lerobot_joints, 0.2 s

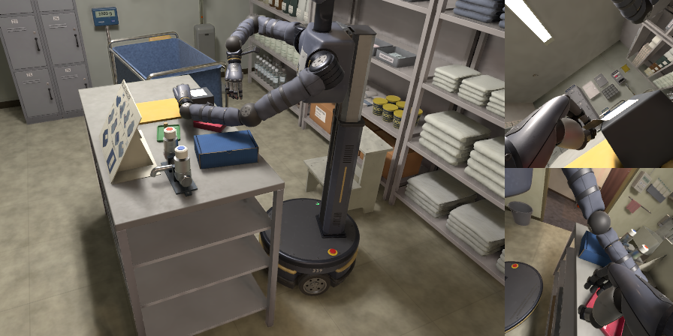R joints 89 52 -93 125 101 -53 -13, 375 -79 992, -10 -1 -99, 11 99 -2, 31, tips 15 24 124, 21 70 125, 4 70 125, -12 70 122, -28 73 109. L joints 53 -3 -54 40 142 -45 -104, 634 -185 942, 18 -81 -56, -12 54 -83, 0, tips 16 -41 124, 17 -52 125, 6 -44 71, -10 -40 63, -21 -39 57. Torso joints 708. Base. Camera 448 1682 1748, -7 -83 -55, -100 6 2
{"right_j1.pos": 89.0, "right_j2.pos": 51.9, "right_j3.pos": -93.2, "right_j4.pos": 125.0, "right_j5.pos": 100.8, "right_j6.pos": -53.2, "right_j7.pos": -13.5, "right_grip.pos": 32, "right_thumb_x.pos": 14.7, "right_thumb_y.pos": 24.2, "right_thumb_z.pos": 124.1, "right_index_x.pos": 21.0, "right_index_y.pos": 69.8, "right_index_z.pos": 125.3, "right_middle_x.pos": 4.0, "right_middle_y.pos": 70.2, "right_middle_z.pos": 125.4, "right_ring_x.pos": -12.4, "right_ring_y.pos": 70.5, "right_ring_z.pos": 121.5, "right_little_x.pos": -27.6, "right_little_y.pos": 72.8, "right_little_z.pos": 109.4, "left_j1.pos": 53.4, "left_j2.pos": -2.7, "left_j3.pos": -53.7, "left_j4.pos": 40.0, "left_j5.pos": 142.1, "left_j6.pos": -44.9, "left_j7.pos": -104.3, "left_grip.pos": 0, "left_thumb_x.pos": 15.6, "left_thumb_y.pos": -41.4, "left_thumb_z.pos": 123.6, "left_index_x.pos": 16.5, "left_index_y.pos": -52.5, "left_index_z.pos": 125.1, "left_middle_x.pos": 6.1, "left_middle_y.pos": -43.7, "left_middle_z.pos": 71.2, "left_ring_x.pos": -9.6, "left_ring_y.pos": -40.0, "left_ring_z.pos": 62.7, "left_little_x.pos": -20.9, "left_little_y.pos": -39.2, "left_little_z.pos": 56.7, "t1.pos": 707.9, "forward.pos": 0.0, "left.pos": 0.0, "turn_left.pos": 0.0}

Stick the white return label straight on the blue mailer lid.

{"right_j1.pos": 89.1, "right_j2.pos": 51.8, "right_j3.pos": -93.2, "right_j4.pos": 125.0, "right_j5.pos": 100.8, "right_j6.pos": -53.2, "right_j7.pos": -13.4, "right_grip.pos": 32, "right_thumb_x.pos": 14.6, "right_thumb_y.pos": 23.8, "right_thumb_z.pos": 124.1, "right_index_x.pos": 21.0, "right_index_y.pos": 70.0, "right_index_z.pos": 125.3, "right_middle_x.pos": 4.0, "right_middle_y.pos": 69.7, "right_middle_z.pos": 124.7, "right_ring_x.pos": -12.4, "right_ring_y.pos": 70.4, "right_ring_z.pos": 121.5, "right_little_x.pos": -27.6, "right_little_y.pos": 73.0, "right_little_z.pos": 109.4, "left_j1.pos": 53.7, "left_j2.pos": -1.8, "left_j3.pos": -54.1, "left_j4.pos": 42.2, "left_j5.pos": 141.6, "left_j6.pos": -43.8, "left_j7.pos": -102.6, "left_grip.pos": 0, "left_thumb_x.pos": 16.4, "left_thumb_y.pos": -52.6, "left_thumb_z.pos": 118.9, "left_index_x.pos": 18.4, "left_index_y.pos": -41.6, "left_index_z.pos": 120.6, "left_middle_x.pos": 6.1, "left_middle_y.pos": -43.7, "left_middle_z.pos": 68.9, "left_ring_x.pos": -9.7, "left_ring_y.pos": -40.0, "left_ring_z.pos": 60.4, "left_little_x.pos": -20.1, "left_little_y.pos": -39.2, "left_little_z.pos": 55.5, "t1.pos": 707.9, "forward.pos": 0.0, "left.pos": 0.0, "turn_left.pos": 0.0}
